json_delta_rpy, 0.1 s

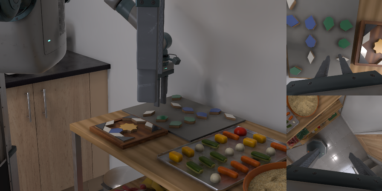R 405 -445 1332, 0 0 -100, 0 -100 0, 128. L 365 619 923, 0 -1 -100, -53 -85 1, 37. Base. Camera 445 -994 1487, -9 94 -32, 100 10 1

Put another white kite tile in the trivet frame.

{"left": {"position": {"x": 12.3, "y": 20.9, "z": -3.3}, "rotation": {"roll": -0.1, "pitch": -0.2, "yaw": 2.1}}}
